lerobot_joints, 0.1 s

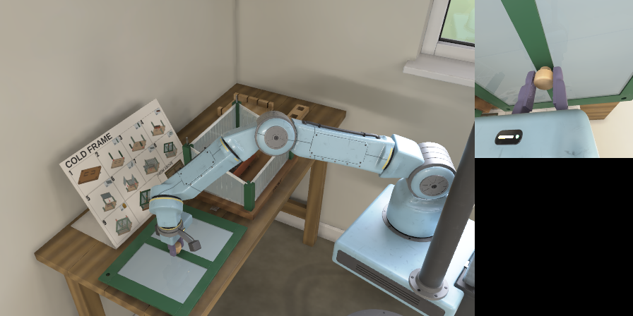R joints -35 71 22 59 -44 64 27, 539 469 42, 0 -1 -100, -24 97 0, 27. Torso joints 586. Base. Camera -173 989 1018, 53 -59 -60, -75 -66 -1
{"j1.pos": -34.8, "j2.pos": 71.0, "j3.pos": 22.2, "j4.pos": 59.1, "j5.pos": -43.6, "j6.pos": 63.9, "j7.pos": 27.2, "grip.pos": 37, "t1.pos": 586.1, "forward.pos": 0.0, "left.pos": 0.0, "turn_left.pos": 0.0}

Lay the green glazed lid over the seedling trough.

{"j1.pos": -34.7, "j2.pos": 66.2, "j3.pos": 22.3, "j4.pos": 60.2, "j5.pos": -43.1, "j6.pos": 68.1, "j7.pos": 25.0, "grip.pos": 0, "t1.pos": 586.2, "forward.pos": 0.1, "left.pos": 0.0, "turn_left.pos": 0.0}
